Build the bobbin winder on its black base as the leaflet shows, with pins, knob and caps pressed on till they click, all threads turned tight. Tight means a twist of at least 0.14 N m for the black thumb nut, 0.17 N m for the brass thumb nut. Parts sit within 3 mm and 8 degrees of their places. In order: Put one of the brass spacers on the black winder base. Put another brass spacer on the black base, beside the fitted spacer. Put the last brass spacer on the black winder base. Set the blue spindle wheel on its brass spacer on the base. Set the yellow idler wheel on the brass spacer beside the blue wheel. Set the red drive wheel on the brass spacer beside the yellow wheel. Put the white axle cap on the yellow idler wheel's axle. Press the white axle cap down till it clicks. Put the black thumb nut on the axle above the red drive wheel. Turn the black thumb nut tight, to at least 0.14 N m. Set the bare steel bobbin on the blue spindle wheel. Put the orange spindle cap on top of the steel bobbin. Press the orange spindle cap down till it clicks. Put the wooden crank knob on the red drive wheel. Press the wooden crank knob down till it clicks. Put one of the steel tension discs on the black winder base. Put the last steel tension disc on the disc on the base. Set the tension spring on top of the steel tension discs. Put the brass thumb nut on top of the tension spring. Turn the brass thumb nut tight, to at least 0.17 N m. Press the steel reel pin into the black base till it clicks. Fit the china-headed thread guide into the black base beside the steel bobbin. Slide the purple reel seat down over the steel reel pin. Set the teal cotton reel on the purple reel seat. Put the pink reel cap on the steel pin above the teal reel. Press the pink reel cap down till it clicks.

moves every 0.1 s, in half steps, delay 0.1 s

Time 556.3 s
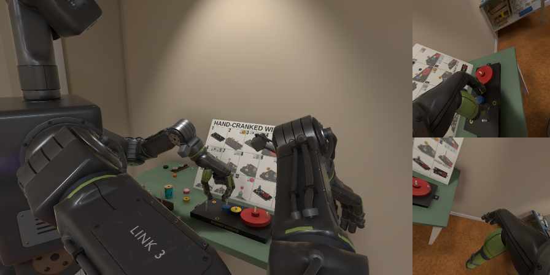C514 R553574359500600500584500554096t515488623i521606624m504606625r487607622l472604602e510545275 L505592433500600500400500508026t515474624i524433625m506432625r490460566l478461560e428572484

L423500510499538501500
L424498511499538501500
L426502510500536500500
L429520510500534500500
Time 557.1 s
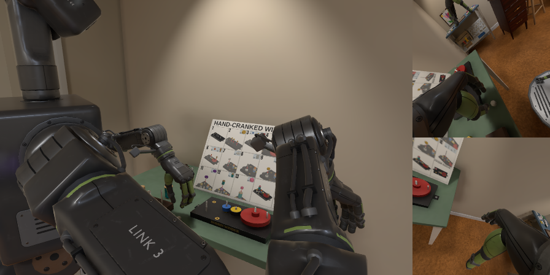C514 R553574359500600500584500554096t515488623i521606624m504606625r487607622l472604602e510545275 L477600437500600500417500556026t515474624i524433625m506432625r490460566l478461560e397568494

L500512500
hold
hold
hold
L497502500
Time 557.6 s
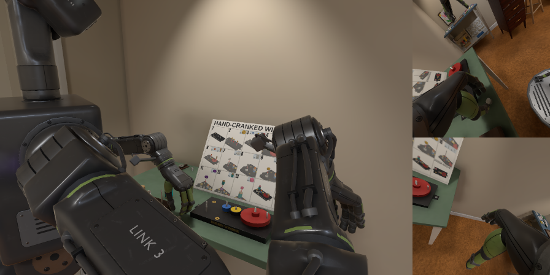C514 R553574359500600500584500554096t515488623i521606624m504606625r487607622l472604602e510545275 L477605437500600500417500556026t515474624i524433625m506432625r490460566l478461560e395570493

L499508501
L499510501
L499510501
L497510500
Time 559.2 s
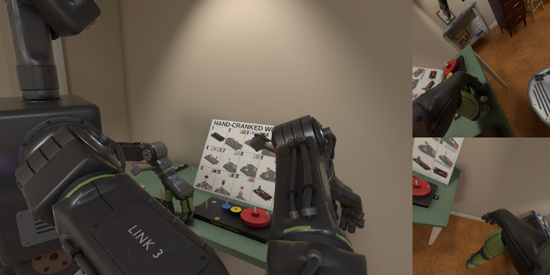C514 R553574359500600500584500554096t515488623i521606624m504606625r487607622l472604602e510545276 L477612437500600500417500556027t515475624i524433625m506433625r490460566l478461560e394572491

hold
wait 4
L499500501
Lt500496500i500504500m500505500
L499500501
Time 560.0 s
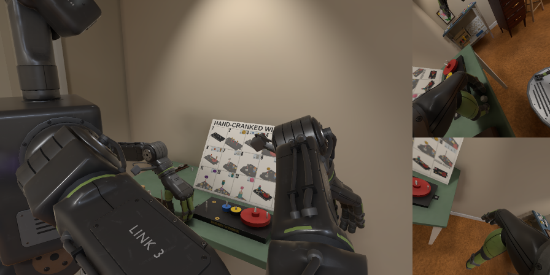C514 R553574359500600500584500554096t515488623i521606624m504606625r487607622l472604602e510545275 L477612437500600500417500556027t516474624i524433625m506433625r490460566l478461560e393572491

Li500504500m500505500
Lt499496500i500505500m500505500
Lt499496500m500505500
Lt499496500i500505500m500505500
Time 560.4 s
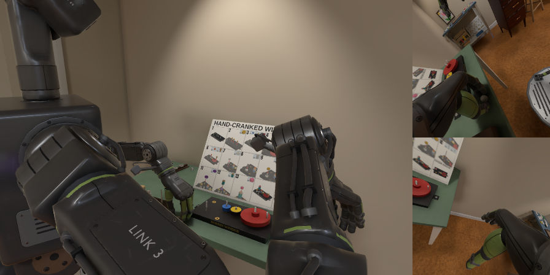C514 R553574359500600500584500554096t515488623i521606624m504606625r487607622l472604602e510545276 L477612437500600500417500556018t516471624i524438625m506439625r490460566l478461560e393572492

Lt500495500i500505500m500505500
L500500500t500495500i500505500m500505500
Lt500494500i500505500m500505500
Lt500497499i500501499m500501499
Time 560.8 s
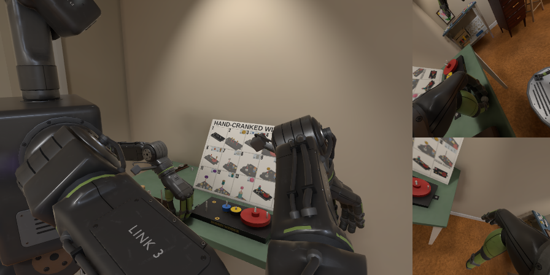C514 R553574359500600500584500554096t515488623i521606624m504606625r487607622l472604602e510545275 L477612437500600500417500556011t515469625i524443626m507444626r490460566l478461560e394572492

Lt500492498i499502499m500502499r500500499l500500499
L499500501t501488496i499504498m499504497r500500497l501500497
Lt501486495i499505498m499506497
Lt501487496i499506498r500500497l501499497
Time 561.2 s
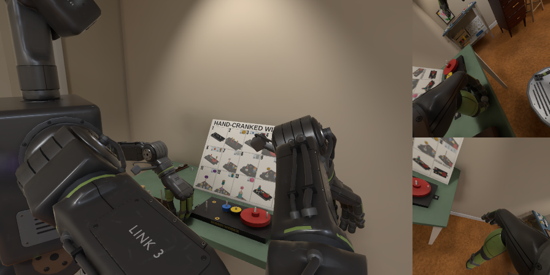C514 R553574359500600500584500554096t515488623i521606624m504606625r487607622l472604602e510545275 L477612437500600500417500556008t515467625i524443625m506445625r490460564l479461558e394572492

L499498499i498507498r500500497l501499497
Lr500500497
Lr500500497l500500498
L499492501r500500497l500500498
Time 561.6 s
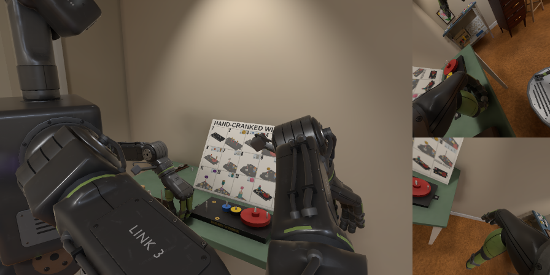C514 R553574359500600500584500554096t515488623i521606624m504606625r487607622l472604602e510545275 L477612437500600500417500556008t515467624i524444626m506445625r490460561l479460555e394572492

L499478501
L497458500t500488497r500499497l500499498
L497432500
L506424498500494500500
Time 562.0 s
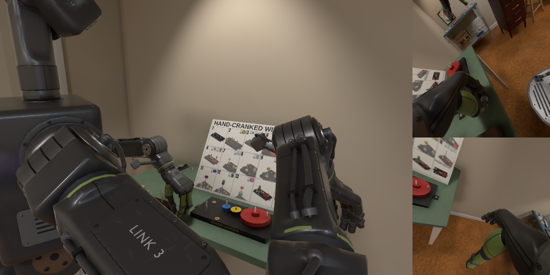C514 R553574359500600500584500554096t515488623i521606624m504606625r487607622l472604602e510545275 L477606437500600500417500556008t515467624i524444626m506445625r490459558l479460552e394571492

L526444490501482501500
L545470484501470501500r499499499l500499499
L552488483500466500500
L552496486500464500500
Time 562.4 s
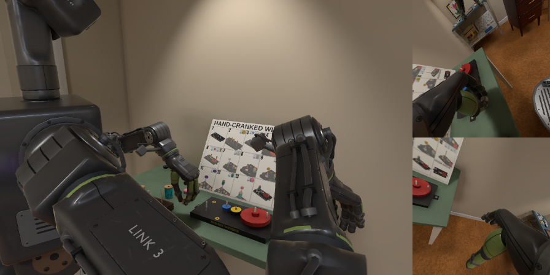C514 R553574359500600500584500554096t515488623i521606624m504606625r487607622l472604602e510545275 L483596435499600500409499542008t515467625i524444626m506445625r490459557l478459551e404570493

L552498489500464497500r500498499
L551498494500464497500
L552498502500464500500
L553498506500464500500
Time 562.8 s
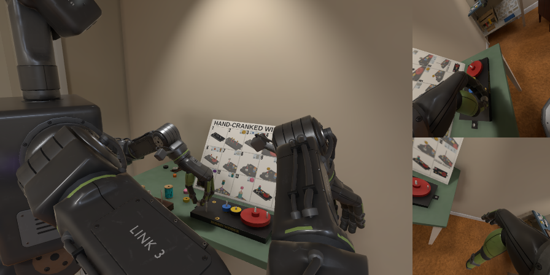C514 R553574359500600500584500554096t515488623i521606624m504606625r487607622l472604602e510545276 L495596433500600500401500516008t515467625i524444626m506445625r490457556l478458551e417574487

L553498509501464499500
L552498510501464499500
L550498511501464499500
L552498510500464500500
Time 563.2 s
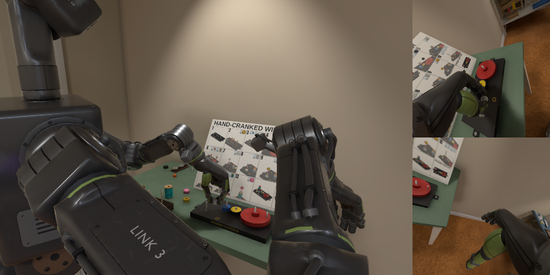C514 R553574359500600500584500554096t515488623i521606624m504606625r487607622l472604602e510545276 L507596435500600500401500489008t515467625i524444626m506445625r490457556l478458551e428576481

L552498510500464500500
L550500511501464499500
L545504511501468499500
L532506506501478499500
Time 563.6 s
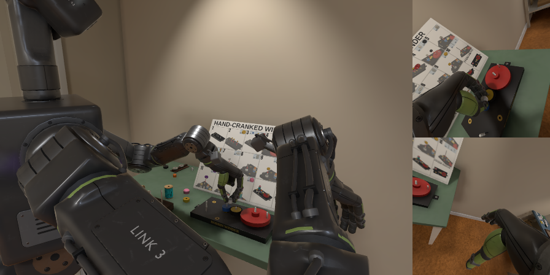C514 R553574359500600500584500554096t515488623i521606624m504606625r487607622l472604602e510545275 L519596437500600500407500463008t515467625i524444626m506445625r490457556l478458551e439576474

L515504502501490499500
hold
hold
L496496501499500499500
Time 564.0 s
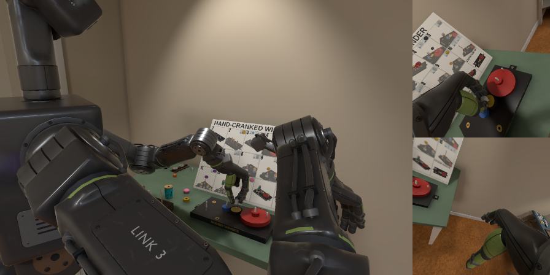C514 R553574359500600500584500554096t515488623i521606624m504606625r487607622l472604602e510545276 L523597438500600501410500456008t515467625i524444626m506445625r490457556l478458551e442576470

hold
hold
hold
L499502501
L499506501
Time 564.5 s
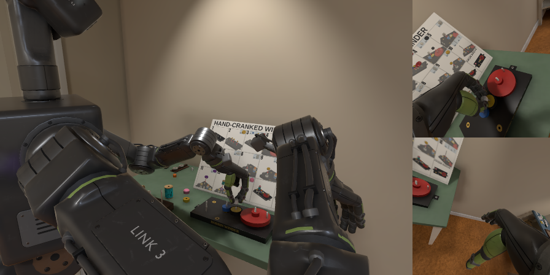C514 R553574359500600500584500554096t515488623i521606624m504606625r487607622l472604602e510545276 L522597438500600500410500456008t515467625i524444626m506445625r490457556l478458551e442576471

L499508501
L499508501
L499510501i499508497
L499510501
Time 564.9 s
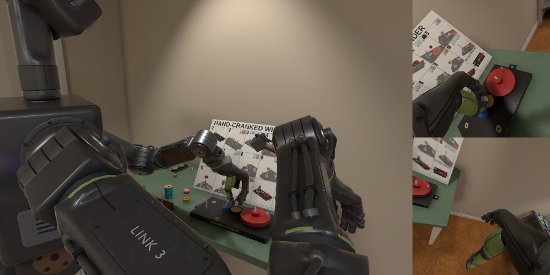C514 R553574359500600500584500554096t515488623i521606624m504606625r487607622l472604602e510545276 L523599438500600500410500456008t515467625i524444626m506445625r490457556l478458551e442577470

L499508501
L497506503
L496504501
L497506500
